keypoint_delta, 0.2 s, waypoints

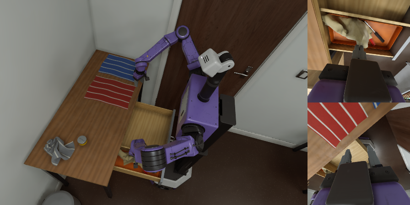R 35 1083 921, 0 100 0, 67 0 74, 51. L 51 1199 377, 0 100 0, 97 0 -25, 2. Base. Camera 1365, 11 82 56, 99 -14 0

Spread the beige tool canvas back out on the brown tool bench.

R500500500 L499490503504500499495500501 B500500500
